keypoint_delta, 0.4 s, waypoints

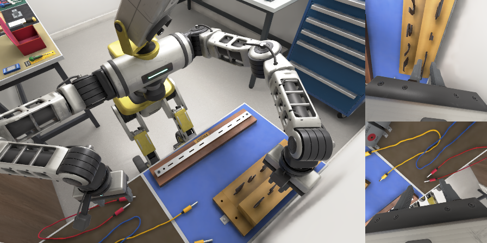R -223 561 172, 0 100 0, -99 0 -14, 66. L 219 570 207, 0 100 0, 61 0 -79, 22. Base. Camera 1439, -6 79 60, 100 7 0

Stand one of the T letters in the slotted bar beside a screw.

R500500500500500500500500500 L500541501500499500501499500 B500500500
